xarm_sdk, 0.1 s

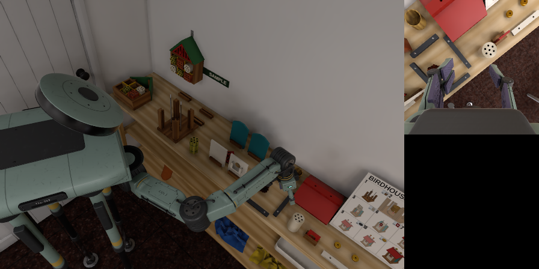R 822 -296 195, 33 -14 -93, -24 -97 6, 71. Base. Camera 202 -696 1187, 30 61 -73, 92 -38 6
arm.set_servo_cartesian([822.5, -295.7, 195.1, 176.3, -20.8, -12.6])
arm.set_gripper_position(505)
base.move(0.0, 0.0, 0.0)

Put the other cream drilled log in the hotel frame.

arm.set_servo_cartesian([831.4, -341.9, 171.1, 178.7, -21.1, -22.0])
base.move(0.0, 0.1, 0.0)
